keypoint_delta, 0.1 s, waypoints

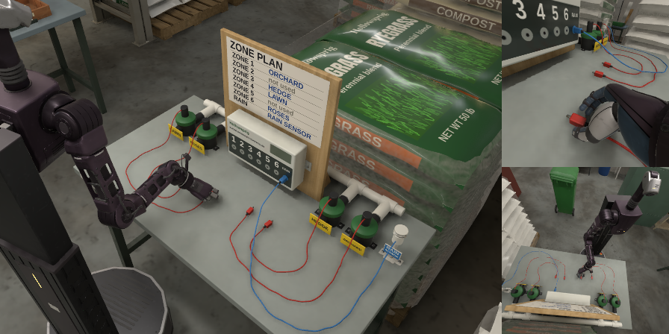R -153 1211 1113, 24 85 47, 84 6 -53, 29, tips 12 18 105, 20 60 105, 5 60 105, -8 33 55, -18 32 50. Base. Camera 1232, 0 70 72, 100 0 0

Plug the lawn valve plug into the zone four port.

R500505502506501497498500501t500500500i500500500m500500500r500500500l501500499 B500500500
